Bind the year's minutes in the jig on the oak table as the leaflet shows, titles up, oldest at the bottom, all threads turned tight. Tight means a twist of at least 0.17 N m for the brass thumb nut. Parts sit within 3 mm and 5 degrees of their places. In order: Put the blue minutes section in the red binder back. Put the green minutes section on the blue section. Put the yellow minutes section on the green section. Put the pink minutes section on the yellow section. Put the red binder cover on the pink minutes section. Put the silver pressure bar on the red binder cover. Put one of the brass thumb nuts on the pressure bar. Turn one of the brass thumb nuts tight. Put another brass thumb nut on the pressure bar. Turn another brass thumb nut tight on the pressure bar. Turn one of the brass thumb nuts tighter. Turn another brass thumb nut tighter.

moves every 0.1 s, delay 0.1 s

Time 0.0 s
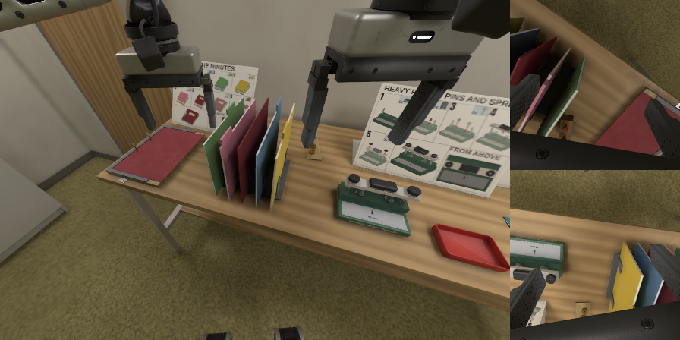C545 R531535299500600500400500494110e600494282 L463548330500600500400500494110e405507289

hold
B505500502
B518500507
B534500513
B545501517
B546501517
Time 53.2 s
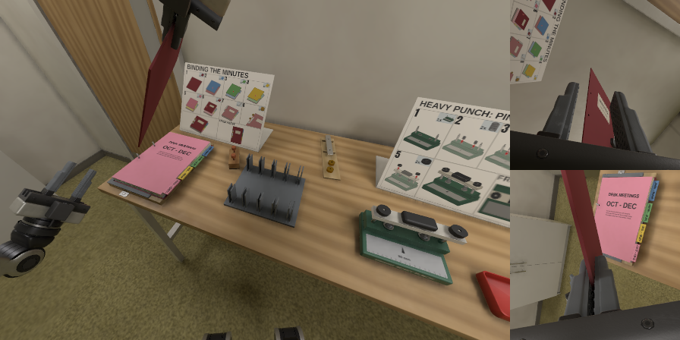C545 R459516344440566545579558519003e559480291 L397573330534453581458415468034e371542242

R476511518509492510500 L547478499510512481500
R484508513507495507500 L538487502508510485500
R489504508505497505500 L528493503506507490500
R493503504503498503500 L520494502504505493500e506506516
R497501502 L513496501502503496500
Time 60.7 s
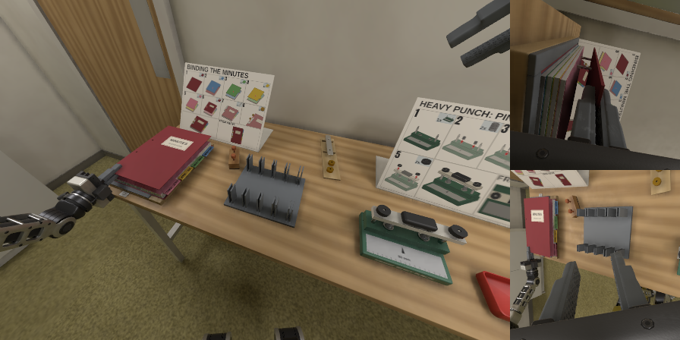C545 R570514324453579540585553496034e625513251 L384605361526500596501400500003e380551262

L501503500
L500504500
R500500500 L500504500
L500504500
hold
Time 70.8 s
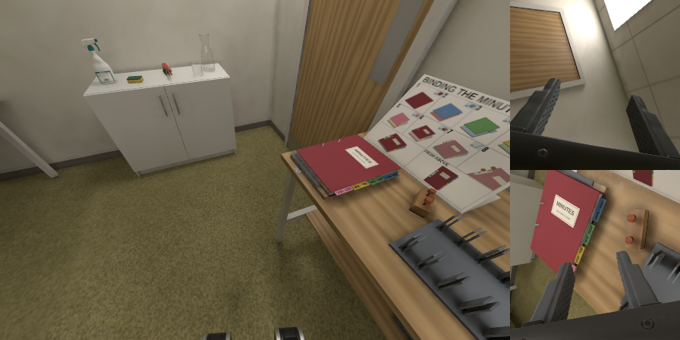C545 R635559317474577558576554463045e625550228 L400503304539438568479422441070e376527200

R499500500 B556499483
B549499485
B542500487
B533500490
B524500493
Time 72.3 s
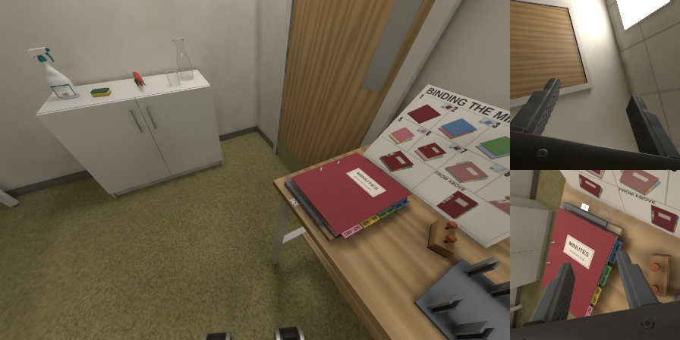C545 R635559318474577558576554463045e625551226 L400503304539438568479422441070e377528196

R500526500e500523499 L500526500e500522501
R500527500e499524499 L500527500e499523501
R500523500e499521499 L500523500e500520501
R500518500e500518500 L500518500e500518500
R500518500e501518500 L500518500e500518500
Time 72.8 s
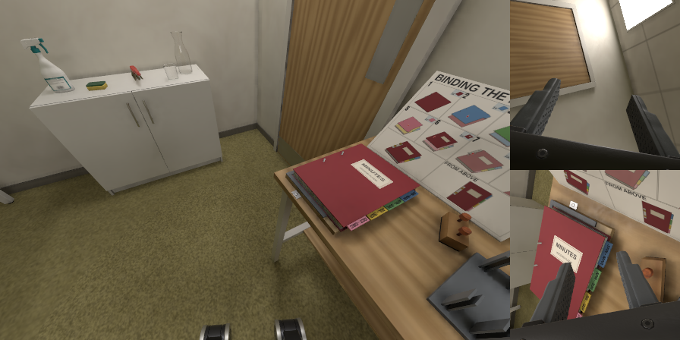C545 R635561318474577558576554463045e625552225 L400505304539437568479422441070e377528196

R500515500e501519502 L500515500e500521499
Re501513503 Le501515499
L500501500
hold
hold
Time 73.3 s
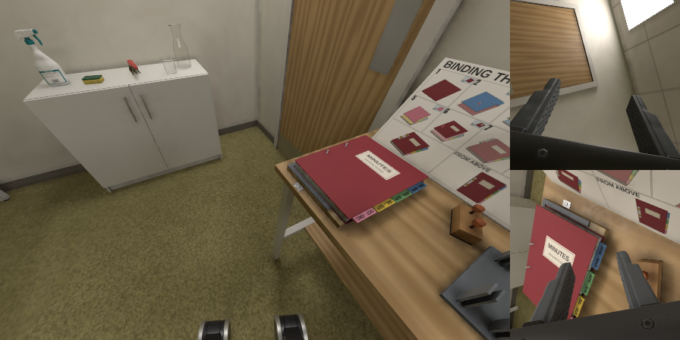C545 R635558318474577558576554463045e625550226 L400503304539438568479422441070e377527195

hold
R511505491499502498500
R523508482498504495500
R535512472497507493500
R542514466496509492500e494510485
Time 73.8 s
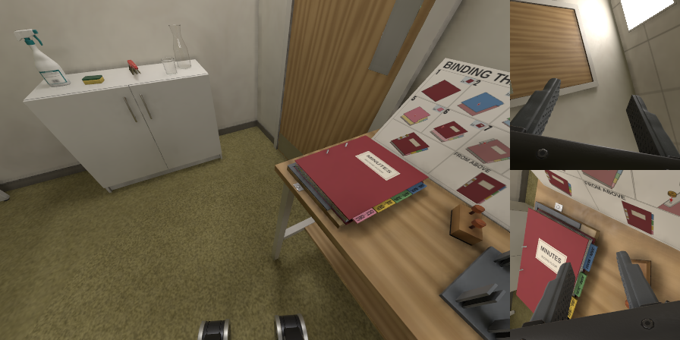C545 R641561313480579558577549459045e624552222 L400503304539438568479422441070e377527195

R547516462496509491500e493510485
R549516461496509490500e493508485
R549516460495510490500e494505485
R548516458495510490500e494504485
R546515456495510490500e494503485
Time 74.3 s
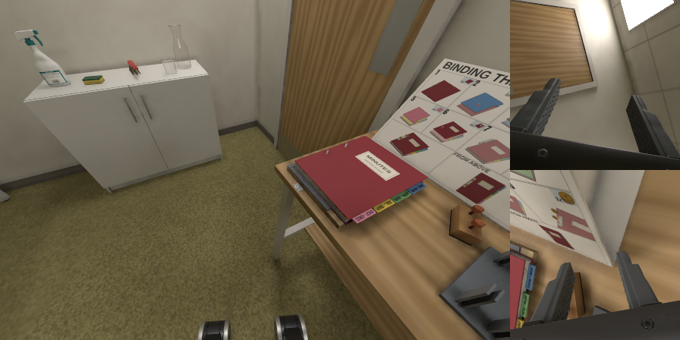C545 R667569292504585553575533442045e621556214 L400503304539438568479422441070e377527195

R545514454495510489500e494503485
R543513453495510489500e493502484
R542512451495510490500e494501486
R541511451495509490500e494501488
R539511452496509490500e495501490
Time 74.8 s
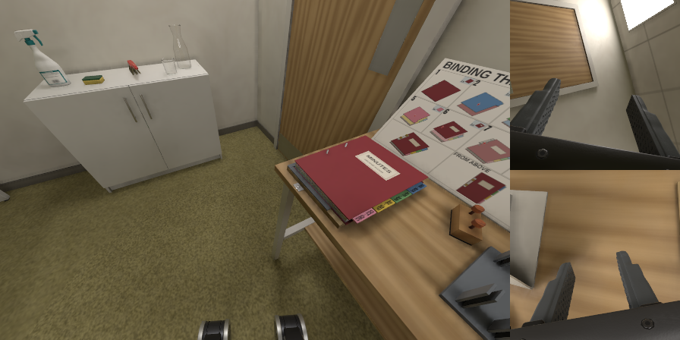C545 R690576267528586543567514428045e618556207 L400503304539438568479422441070e377527195

R533509459496508491500e496500492
R527508467497507493500
R520505477498505495500
R514503484498504496500
R509502490
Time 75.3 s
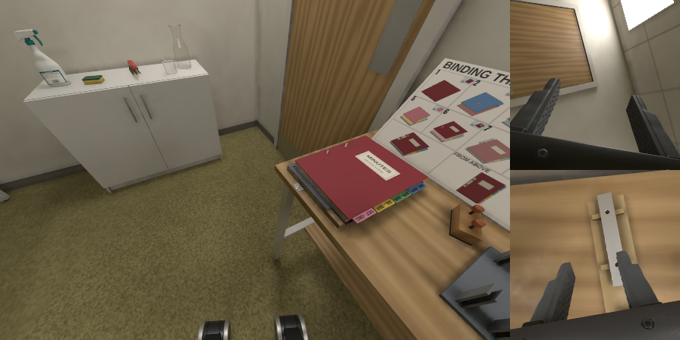C545 R705581248543584534559502419045e617556204 L400503304539438568479422441070e377527195

R505502493499501498500
hold
hold
R500500500
hold
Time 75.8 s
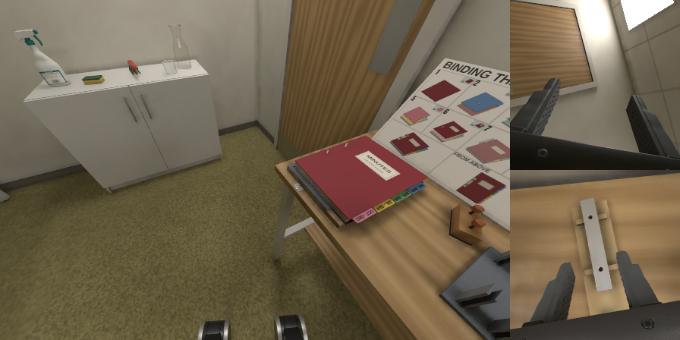C545 R706581246546583532558500419045e617556204 L400503304539438568479422441070e377527195

R501501501500500500496
R505509504
R510518507500500500497
R513522509
R513522509
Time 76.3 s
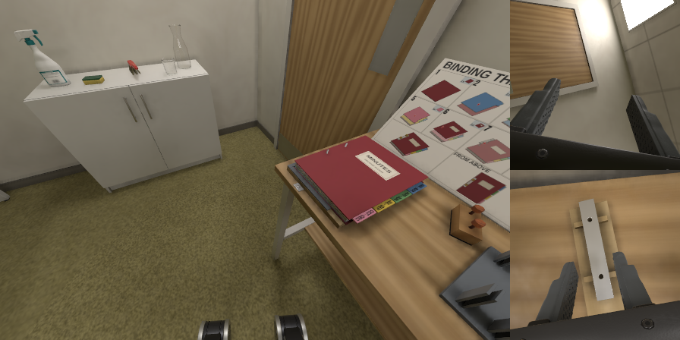C545 R710587248545583532558500419038e618556207 L400503304539438568479422441070e377527195

R511519508e505503516
R509517506
R507514506
R506511504
R505507503
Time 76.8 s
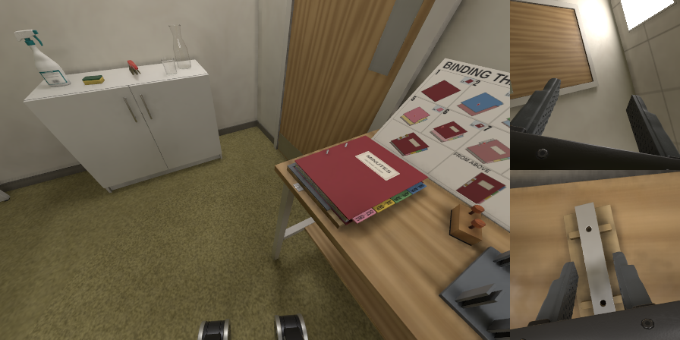C545 R715596252546583532558500419038e621556214 L400503304539438568479422441070e377527195

R503506502
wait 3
R500500500500500500462
hold
R500500500
hold
hold
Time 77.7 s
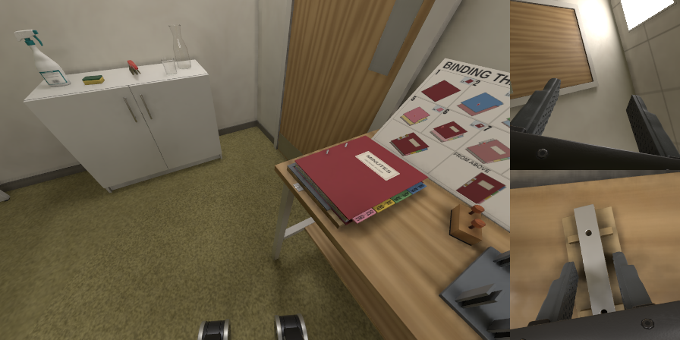C545 R716598253546583532558500419038e621556215 L400503304539438568479422441070e377527195

hold
hold
hold
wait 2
R499487499
R497474498
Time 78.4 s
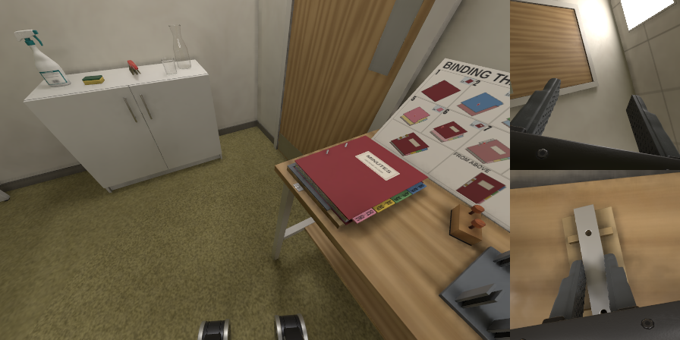C545 R715596252546583532558500419021e621555215 L400503304539438568479422441070e377527195

R495465498
R493465499e501493493
R487469506e498498492
R478475515499501501500e496502491
R466483527499501502500e494505490
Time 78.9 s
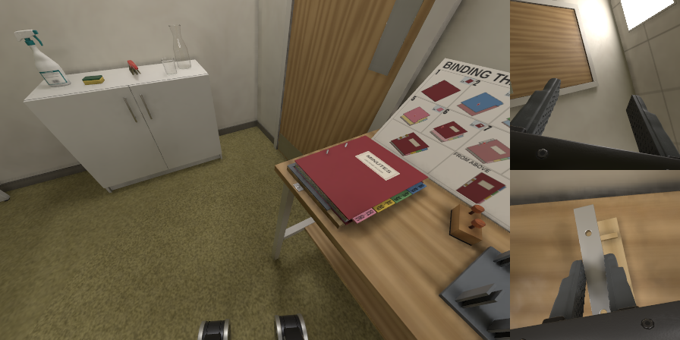C545 R709579255546583531558499418021e620553210 L400503304539438568479422441070e377527195

R457490536499501502500e494508492
R452495541498501502500e495508496
R450496543498501503500e499504501
R450495543498500503500e502500505
R450495542498500503500e505497509
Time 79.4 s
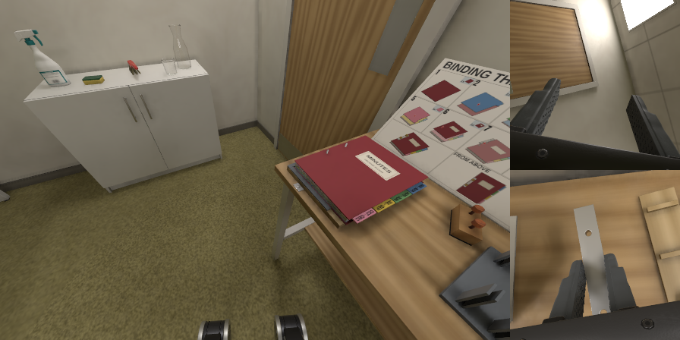C545 R684575275544586528556498417021e619555208 L400503304539438568479422441070e377527195

R451495543498501502500e508494514
R451495543498501502500e510490519
R450495543498501503500e512486523
R450495542498501503500e513483527
R449495541498501502500e513480531
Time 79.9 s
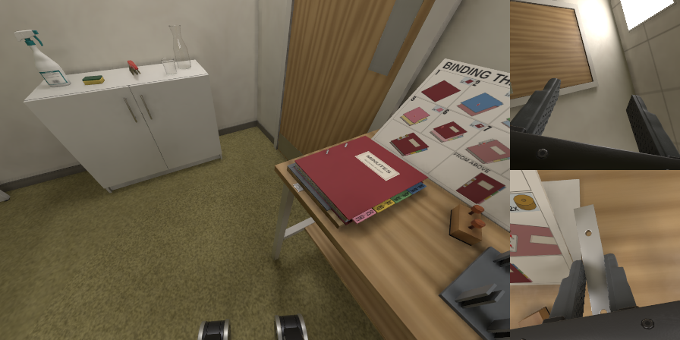C545 R658572298541588523554497416021e624550219 L400503304539438568479422441070e377527195

R448495540499501502500e511478534
R446498537500501501500
R445499534502501499500
R444500532502502498500
R444501531502502499500
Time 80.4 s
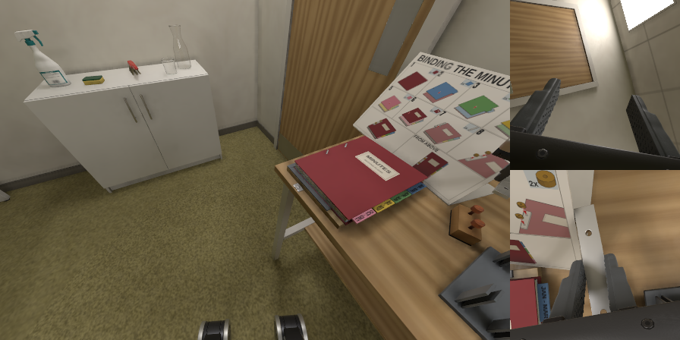C545 R629571317543588522551496414021e629535237 L400503304539438568479422441070e377527196

R443502530502502499500
R443502529503502499500
R443501530503502499500
R443501530502503499500
R443501530502503498500
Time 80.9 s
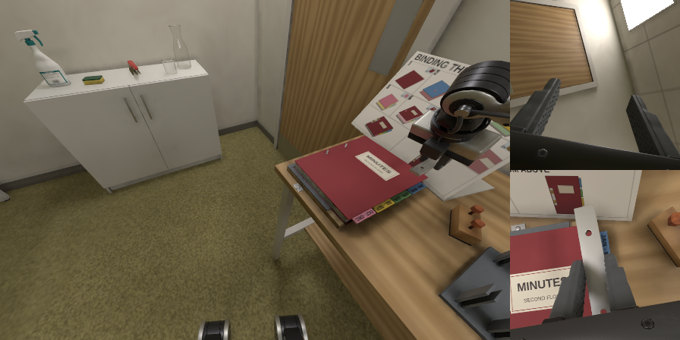C545 R599572333546586523548498412021e621517266 L400503304539438568479422441070e377527195

R443502530502502498500
R446502529502502499500
R450504526502502499500
R461510520502501499500
R472515514502500499500
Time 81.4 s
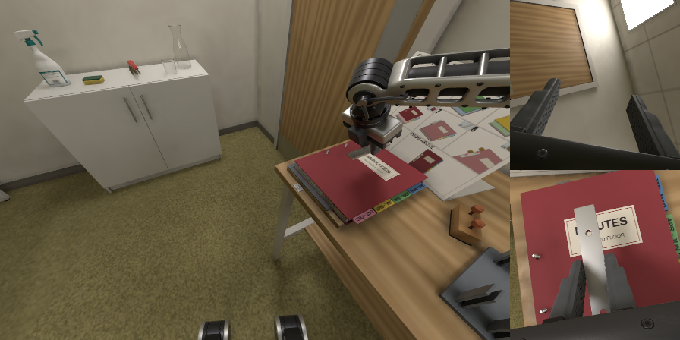C545 R572575347550583524544499410021e600512291 L400503304539438568479422441070e377527195

R486518508e486505512
R496517503e493504506
R500513500
R500509500
R500505500
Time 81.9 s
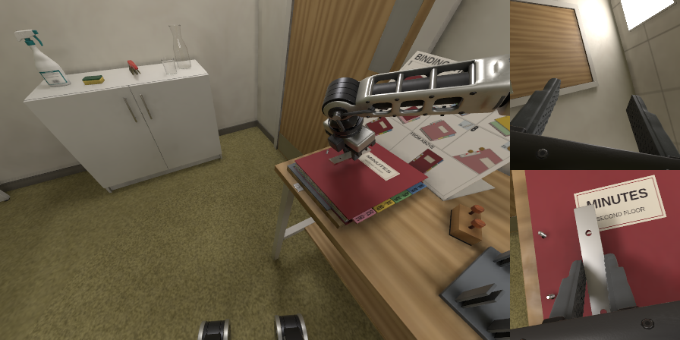C545 R568583349550583525544500410021e596514295 L400503304539438568479422441070e377527195

hold
hold
R499500510
R498500520499500501500
R497501525
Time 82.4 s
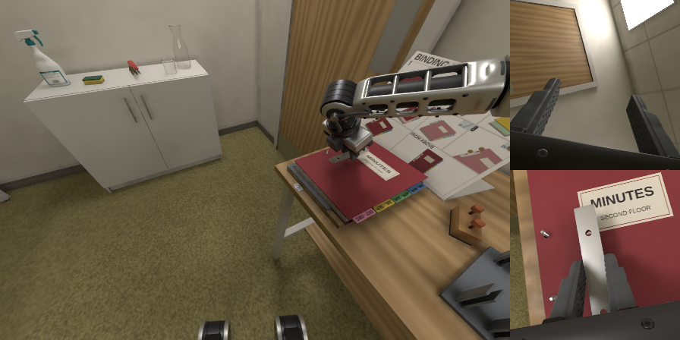C545 R568583353550583524544500410021e594515297 L400503304539438568479422441070e377527195

R497501526500499501500
R497500525500499501500
R498501522
R498503515
R499505508500499501500
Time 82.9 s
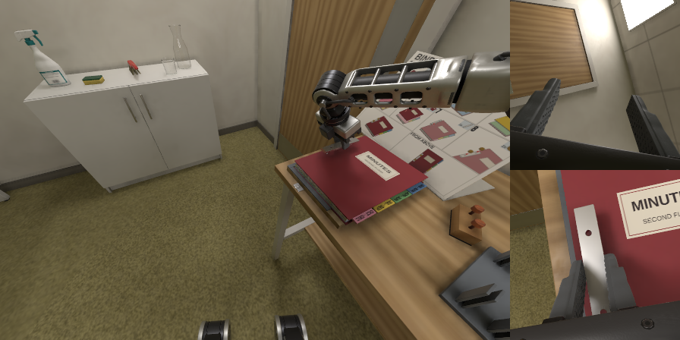C545 R566584365548584524544499410021e587517301 L400503304539438568479422441070e377527195

R500505503
R500505501
R500504500
R500503500
R500502500
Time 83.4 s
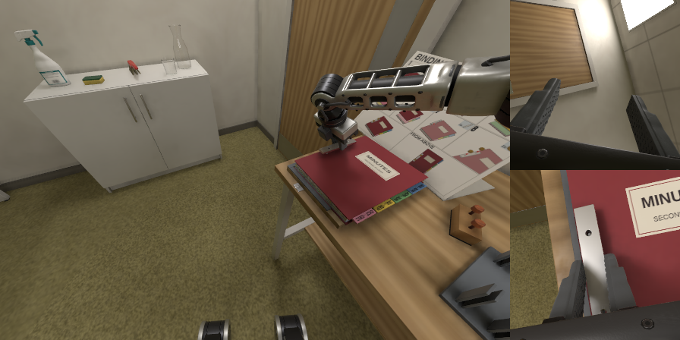C545 R566586366548585524545500411021e587519302 L400503304539438568479422441070e377527195

hold
hold
hold
R500504500
R500508500
R500509499
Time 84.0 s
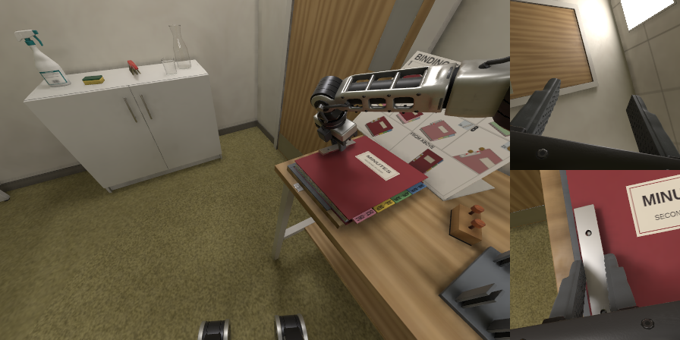C545 R566588366548585524545500411021e587520302 L400503304539438568479422441070e377527195

R501508499
R501510499
R502511499
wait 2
R502514499
R503516498
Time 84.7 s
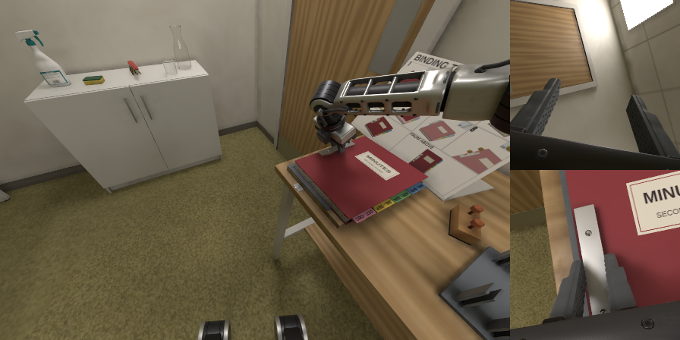C545 R566589366548584525545501411021e587520302 L400503304539437568479423440070e377527196

hold
hold
R504518498
R504519498
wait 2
R503519499
R501519499
R500519500
R499519500
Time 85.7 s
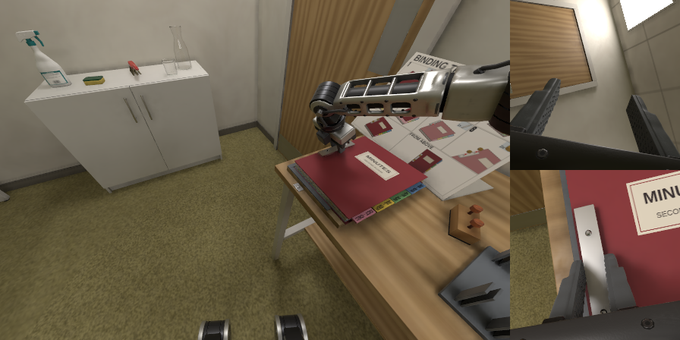C545 R566589366549583526545501411021e587521303 L400503304539437568479423440070e377527196

hold
hold
R499514500
R499508500
R499503500
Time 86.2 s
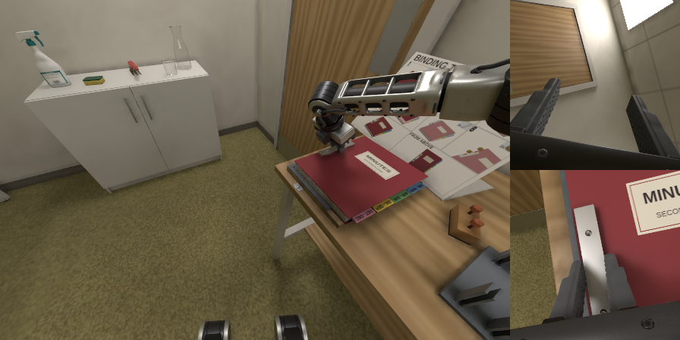C545 R566589366549584525545500411021e586520303 L400503304539437568479422440070e377527196

R499499500
R499498500
hold
R500501500
R500504500
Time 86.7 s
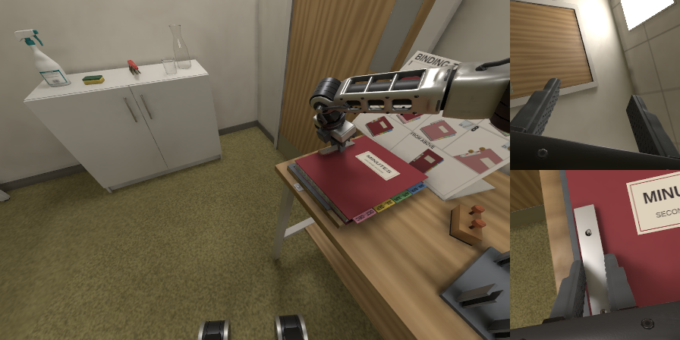C545 R566588366548585524545500411021e587520302 L400503304539438568479422441070e377527195

R502504500
R504504499e500498500
R506504499
R506504498
R506505498
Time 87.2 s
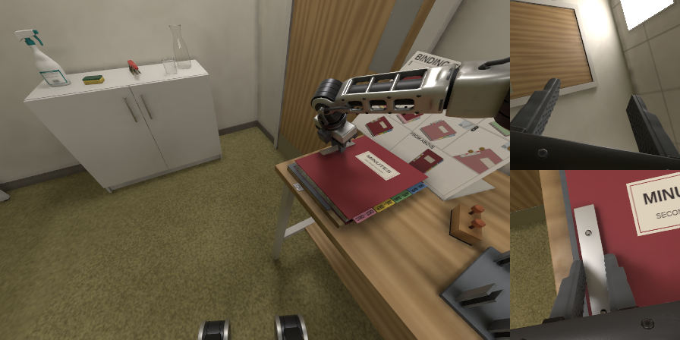C545 R567588366547585525545501411021e587519302 L400503304539438568479422441070e377527196

R507507498499501499500
R505509498
R504510498
R503510499
R501511499
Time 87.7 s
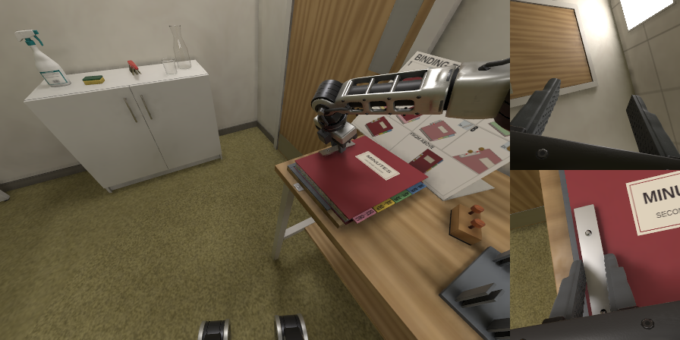C545 R567589366547584525545502411021e587520302 L400503304539437568479423440070e377527196

hold
hold
R501507499
R500504500
R500502500
R500500500499500500515
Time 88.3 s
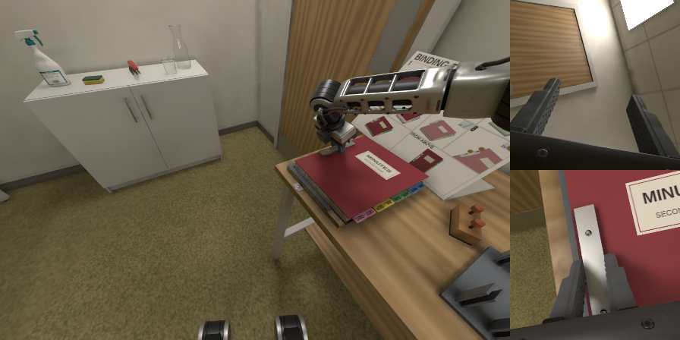C545 R566588366548584524544500410021e586519302 L400503304539438568479422441070e377527196

hold
hold
hold
hold
R500502500
R500504500
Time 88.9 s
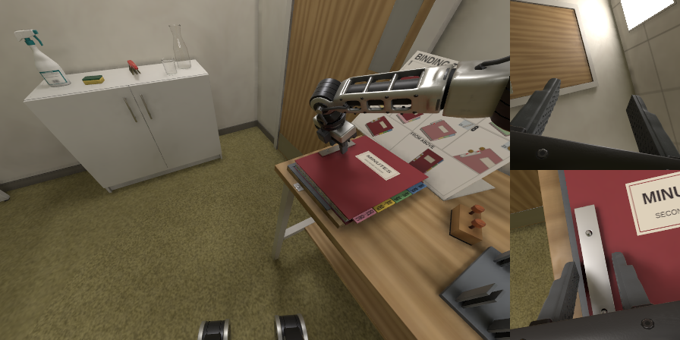C545 R566589366548584524544500410036e586519302 L400503304539438568479422441070e377527195

R501504499
R502504499
R503504499
R504505499
R504505498
R505505498
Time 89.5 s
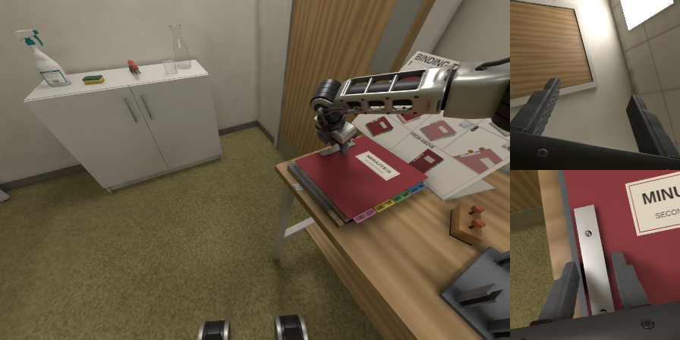C545 R567589366548584524545500410035e587520302 L400503304539437568479422441070e377527196

R505505499
R506505499
hold
hold
hold
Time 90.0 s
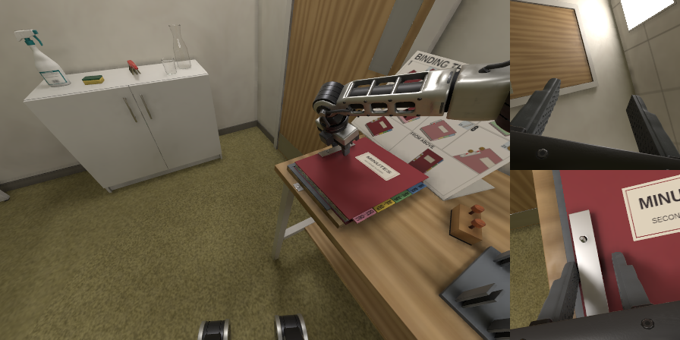C545 R568590365548584524544500410036e588520301 L400503304539438568479422441070e377527195

R497500501500500500497
R494499502500500500496
R494499502
R496499501
hold
hold
